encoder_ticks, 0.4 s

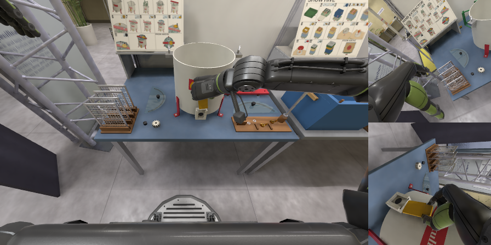R joints 112 44 -105 120 69 -44 -19, 498 -75 894, 71 -12 -69, 1 99 -17, 12, tips 15 28 124, 15 64 125, 6 45 63, -10 42 56, -22 42 51. L joints 123 66 -66 97 91 -111 32, 395 361 1122, 0 0 -100, -100 0 0, 96, tips 15 12 123, 21 -106 124, 4 -106 125, -13 -107 122, -28 -104 102. Torso joints 243. Base. Camera 98 1 1207, 64 0 -77, 0 -100 0
3325,2550,857,3415,2834,1542,1834,12,15,28,124,15,64,125,6,45,63,-10,42,56,-22,42,51,3451,2797,1299,3156,3087,786,2407,96,15,12,123,21,-106,124,4,-106,125,-13,-107,122,-28,-104,102,243,0,0,2048

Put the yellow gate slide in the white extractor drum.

3308,2553,854,3417,2810,1551,1845,0,17,52,116,19,40,116,6,45,63,-10,41,56,-21,41,52,3451,2797,1299,3156,3087,786,2407,96,15,12,123,21,-106,124,4,-106,125,-13,-107,122,-28,-104,102,243,0,0,2048
